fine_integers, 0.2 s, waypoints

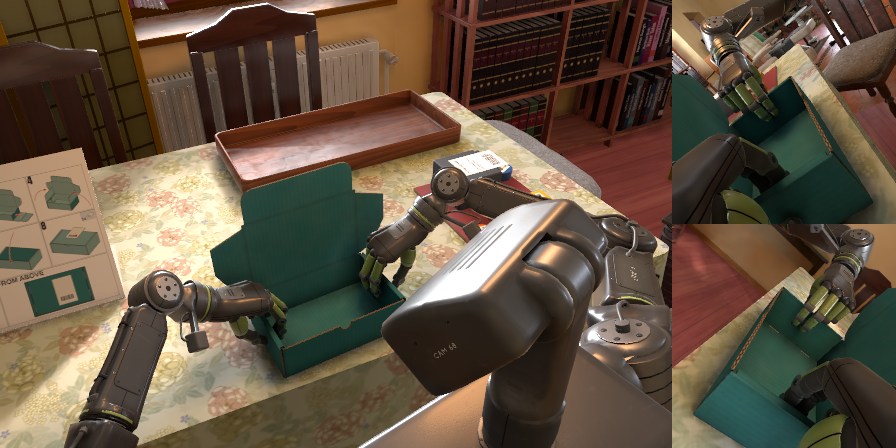R 491 -209 794, 5 20 -98, 12 97 20, 22, tips 15 28 125, 23 65 125, 7 65 126, -10 40 65, -22 39 59. L 508 26 795, -2 -29 -96, 7 95 -29, 11, tips 15 -37 123, 23 -62 125, 6 -63 124, -10 -44 57, -22 -41 52. Base. Camera -176 300 1544, 69 -43 -58, -55 -83 -5
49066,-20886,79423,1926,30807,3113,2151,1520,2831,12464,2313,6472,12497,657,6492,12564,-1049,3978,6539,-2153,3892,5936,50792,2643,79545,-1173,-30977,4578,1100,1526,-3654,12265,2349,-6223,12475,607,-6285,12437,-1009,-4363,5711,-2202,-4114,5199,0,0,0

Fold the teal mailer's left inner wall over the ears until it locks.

48841,-21074,78218,1991,31081,2986,2075,1554,2906,12385,2310,6470,12496,653,6481,12513,-954,3974,6745,-2086,3899,5913,50939,2777,79637,-1146,-30565,6427,0,1912,-6618,10777,2068,-4622,11824,514,-4989,11745,-1004,-4340,5618,-2171,-4137,5155,1,3,0
